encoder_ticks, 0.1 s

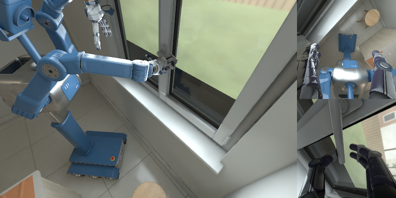R joints 137 -9 59 82 -46 -68, 790 30 1395, 57 75 -33, 48 2 88, 21, tips 0 -23 146, 12 15 147, -12 15 147. L joints 171 -19 55 21 -113 102, 454 49 1515, 0 0 -100, 1 -100 0, 126, tips 0 75 145, 12 -74 147, -12 -74 147. Torso joints 845. Camera 750 -594 1794, -10 68 -73, 99 9 -5
3610,1946,2716,2985,1522,1275,21,0,-23,146,12,15,147,-12,15,147,3992,1829,2668,2286,759,3213,126,0,75,145,12,-74,147,-12,-74,147,845

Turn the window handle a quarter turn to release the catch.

3650,1935,2717,2944,1554,1234,6,0,11,130,12,16,147,-12,16,147,4004,1828,2686,2287,765,3208,126,0,75,145,12,-74,147,-12,-74,147,846
